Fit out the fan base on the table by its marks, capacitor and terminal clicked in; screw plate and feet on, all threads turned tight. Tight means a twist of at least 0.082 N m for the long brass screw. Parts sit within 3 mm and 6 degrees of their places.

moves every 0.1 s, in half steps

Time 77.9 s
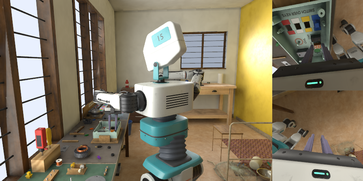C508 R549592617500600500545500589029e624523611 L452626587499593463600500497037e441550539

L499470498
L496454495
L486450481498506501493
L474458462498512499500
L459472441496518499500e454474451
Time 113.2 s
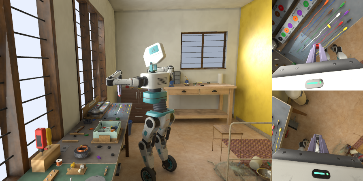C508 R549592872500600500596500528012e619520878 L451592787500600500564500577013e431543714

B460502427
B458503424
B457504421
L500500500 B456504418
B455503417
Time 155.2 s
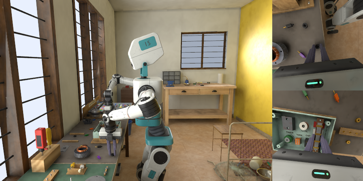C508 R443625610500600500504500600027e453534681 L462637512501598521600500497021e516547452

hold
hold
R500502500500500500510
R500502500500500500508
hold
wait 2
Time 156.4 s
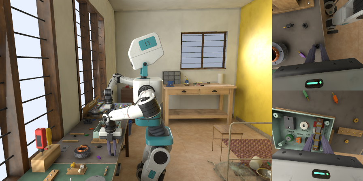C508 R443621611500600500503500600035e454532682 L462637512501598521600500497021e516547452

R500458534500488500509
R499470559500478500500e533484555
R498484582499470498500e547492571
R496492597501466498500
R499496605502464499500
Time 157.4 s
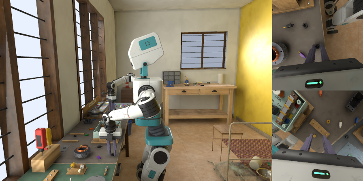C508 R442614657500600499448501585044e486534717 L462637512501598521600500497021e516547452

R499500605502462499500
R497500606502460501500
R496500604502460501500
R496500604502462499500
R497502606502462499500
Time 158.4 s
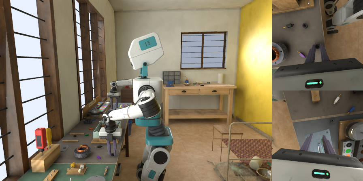C508 R440617717500600499403500526044e514545728 L462637512501598521600500497021e516547452

R497520601502460501500
R497520599502462499500
R496518589502466499500e491494497
R496516576501470502500e486494496
R497514559501478502500e491496497
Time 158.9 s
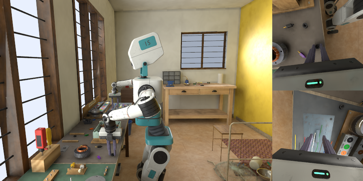C508 R440622741500600499400500495044e513544727 L462637512501598521600500497021e515546452

R497516539502486501500
R498514521502492501500
R500514508
R500510500
hold
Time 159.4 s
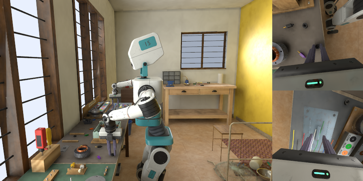C508 R440626745500600500400500490044e512545727 L462637512501598521600500497021e516547452

hold
hold
R499508498
R499518496
R498530494501498498500
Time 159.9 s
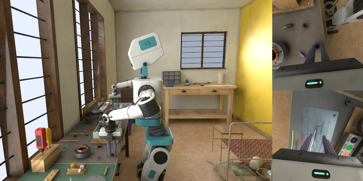C508 R439628744500600500401500490044e511545727 L462637512501598521600500497021e516547452

R496542495
R499550496
R499548498500500500460
R500530500501500502460
R500512500501500502460
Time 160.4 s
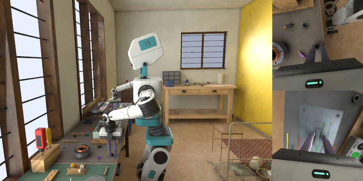C508 R439639743500600501401500489044e508546727 L462637512501598521600500497021e516547452

hold
hold
R500502500499500498473
hold
hold
hold
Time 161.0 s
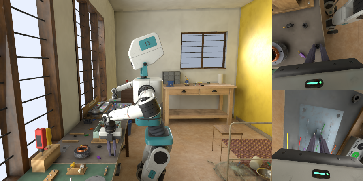C508 R439639743500600500401500489017e508547727 L462637512501598521600500497021e516547452

R499492498
R500480492
R499462471
R501450449500502500500
R502444426
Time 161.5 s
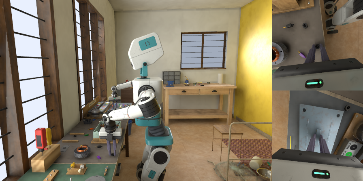C508 R439631736501600501400501490017e511546727 L462637512501598521600500497021e516547452

R504446411498502501500
R504450405498504499500
R503450401
R503450401
R505450400498502499500e484482496
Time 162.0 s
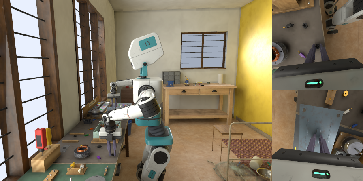C508 R441617709501600500400501492017e513545727 L462637512501598521600500497021e516547452

R504454398498504499500e477476494
R504460398
R504470398499502498500
R503480394
R505490392498502499500
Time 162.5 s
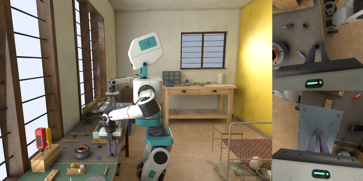C508 R442609681502600500400502495017e503539725 L462637512501598521600500497021e516547452

R504496390498504501500
R504498390e432472470
R504498390498502499500e428468463
R504498390498502499500e423472454
R504500390e420476445
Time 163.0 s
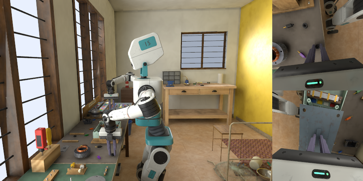C508 R443609651502600499400502498017e484532716 L462637512501598521600500497021e516547452

R504500390498502501500e423480440
R504502390498504501500e425482433
R504506390498504499500e427486424
R504508390e431490417
R505508392498502501500e438492412
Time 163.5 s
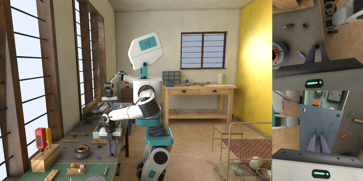C508 R444611622503600499400503500017e463527696 L462637512501598521600500497021e516547452

R505508392498502501500e443498411
R503508394498502501500e451502408
R503510399498502501500e460504410
R502508411498502501500e471504419
R503508428498502499500e480506433
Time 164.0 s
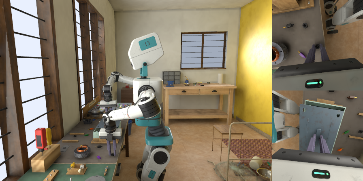C508 R445613595503600498400503502017e451527671 L462637512501598521600500497021e516547452

R503510449
R501512470
R500512487
R499508498
R498504501
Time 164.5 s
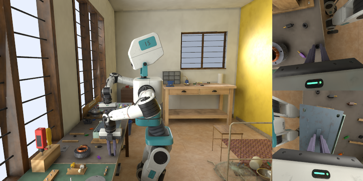C508 R446616589503600497400503503017e449530663 L462637512501598521600500497021e516547452

R498502501
R500500500
hold
hold
R499498502
R495500506501502502500
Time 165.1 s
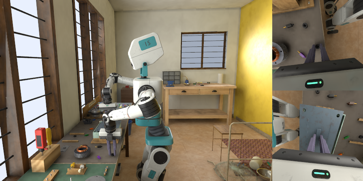C508 R445617589503600497400503503017e449530664 L462637512501598521600500497021e516547452

R492502509
R492504509
R492506507
R493508504
R497506503
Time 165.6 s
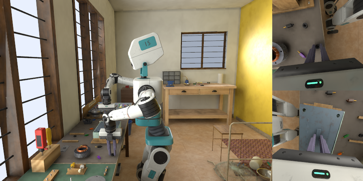C508 R443619591502600498400502503017e449531665 L462637512501598521600500497021e516547452

R499504502
R497502505
R495500506
R495500506501500502500
R495500504
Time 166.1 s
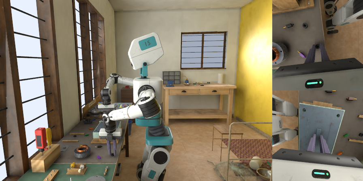C508 R443619592502600498400502504017e449531666 L462637512501598521600500497021e516547452

R495500504
R495500506501500502500
R497502505502500501500
R497504505503500503500
R499506504503500503500
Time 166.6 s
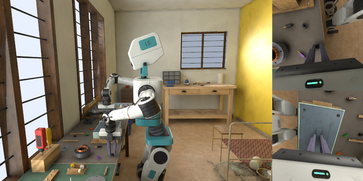C508 R442620592500600499400500503017e449531665 L462637512501598521600500497021e516547452

R499506502503500503500
hold
R501504502
R502502501501500502500
R502502499
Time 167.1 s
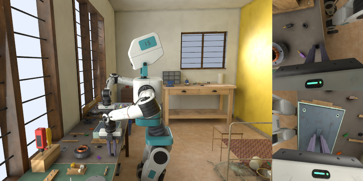C508 R442621592500600500400500503017e448531664 L462637512501598521600500497021e516547452

hold
hold
R502504499501500502510
R502504499501500502508
hold
hold
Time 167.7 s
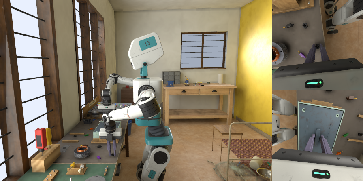C508 R442621592499600500400499503027e448531664 L462637512501598521600500497021e516547452

R502500501 L500496500
R503492503 L501486502
R498480513500504500515 L497474511
R492472530500512500500e511478530 L496462526500502500500
R485474555500520500500e518480551 L486456544500506500500
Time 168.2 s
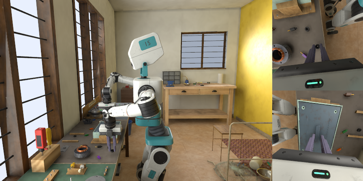C508 R441616597499600500400499509025e450529667 L461631516501598520600500496021e515547452

R482484579499526498500e525486570 L473456561499508498500
R478490592499530498500 L459460571499510498500
R478494599500534500500 L445464573500510500500
R477496601502536499500 L438464571502510501500
R476496599502534499500 L436464572502508499500
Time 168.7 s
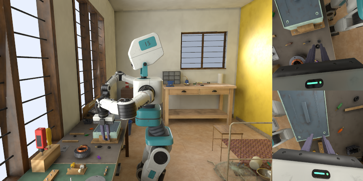C508 R436614620499600500407499536040e459527689 L450621533503598520599500487021e490550457

R476498599500534500500e548500569 L444466571500508500500e403494546
R477498601500534500500 L459466571501510502500
R479498601502534499500 L488468569501510502500
R478500599502534499500 L520470567500510500500
R476500599502534499500 L545472566502510499500
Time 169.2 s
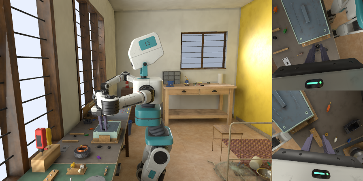C508 R429614650500600500425500566040e473529707 L444611554505598520597499478021e468549469

R477502601500534500500e548506540 L559474562502510499500
R478506599501534502500 L556478554500508500500
R478510599502534501500 L549484546500506500500
R478516599502534499500 L537492533502504499500e478490525
R475520597500534500500 L523500520502504499500e488494514
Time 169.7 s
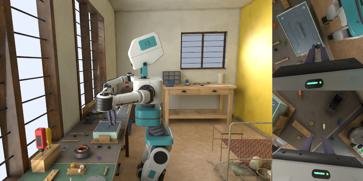C508 R423616677500600500450500587040e484533716 L457607566505598520596500472021e459546478

R477522595500534500500 L511506509e494500508
R479522590502532499500 L503510503
R480520579502528501500 L500508500
R484518565501522502500
R488518550501516502500 L500502500
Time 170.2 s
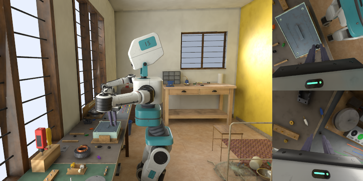C508 R418622699500600499474500597040e488537719 L458608567506598520596500471021e458547479

R493518531502510499500
R496514514502506499500
R499510502
R500508500
hold
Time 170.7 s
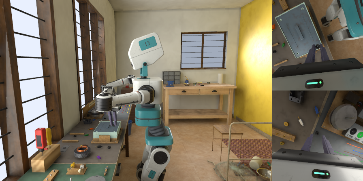C508 R417625701500600500478500597040e488539719 L458609567506598520596500471021e458547479

hold
hold
R498506501 L500504500
R498516499e493498496 L500512500
R499532496e493502496 L502524501499500498500
R497542497e493508496 L502534501
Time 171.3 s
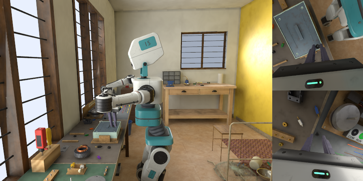C508 R417629701500600500478500597040e487539719 L458611567507598520596499471021e458548479

R499550498500498500500 L502536499
R498546499500498500460 L500530500
R500530500 L500522500
L500516500
R500502500 L500510500
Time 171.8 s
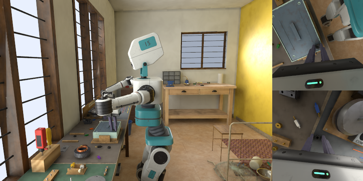C508 R417638701500600500477500597027e484542717 L458619567507598520596499471021e458552479

hold
R500500500 L500502500
hold
hold
L500502500500500500510
L500502500500500500509
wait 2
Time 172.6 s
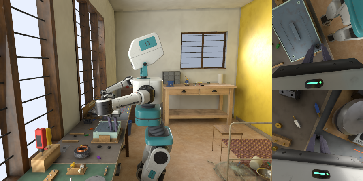C508 R417638701500600500477500597019e484542718 L458619567507598520596499471030e458552479

hold
hold
R500494500 L500496500
R499484498 L499486498
R500472487500502500500 L500478492498496501510
R505462467500506500500 L497474482496492501500
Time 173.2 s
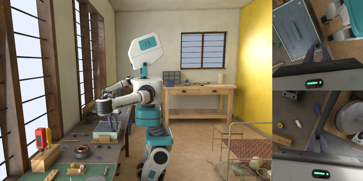C508 R417635700500600500477500597019e485541718 L458617566506598519596499472030e459551478

R507458441500510500500 L492476467494484502500
R510460417500516500500e489476491 L489488449490476503500
R511466405499518498500e478474484 L487498437488472502500
R513468398498518499500e473476479 L487504431487470500500
R512468396498520499500 L485512431487468500500
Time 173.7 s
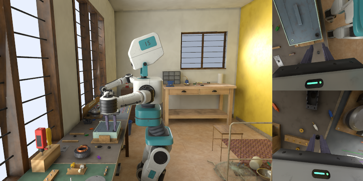C508 R419625681500600501489499599019e481535715 L456614555502599513600499491040e466548471

R512468396500520500500 L486522435485468500500
R512468396500518500500 L489532445487470500500
R512468396498518501500e461472460 L492536452489472499500
R512468396498520499500 L495534464491478499500
R512468396498520499500 L497528478494488500500
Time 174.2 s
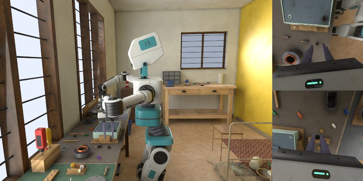C508 R423616650500600501509499600019e470528704 L453622538501600502598499521040e473550465

R511468398498520501500 L497520490496494501500
R509468401498518501500e460472439 L499514496
R510472409498516499500 L500508500
R508476422500514500500 L500504500
R507486441500512500500
